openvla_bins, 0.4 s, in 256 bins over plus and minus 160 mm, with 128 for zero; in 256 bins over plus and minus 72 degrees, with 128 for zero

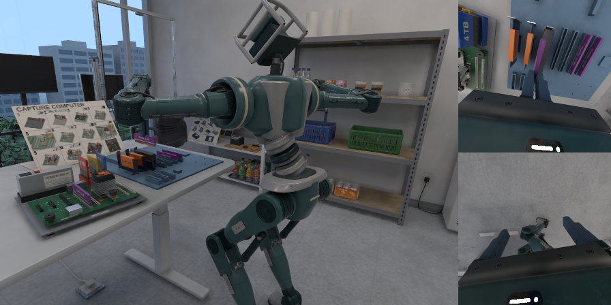R 469 -164 1478, -4 96 28, 91 15 -38, 110. L -351 -77 1091, -4 96 29, 59 -21 78, 6. Base. Camera 413, 3 -96 -28

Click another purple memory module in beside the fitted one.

128 128 128 128 128 128 255 102 149 45 128 133 129 0 128 128 128
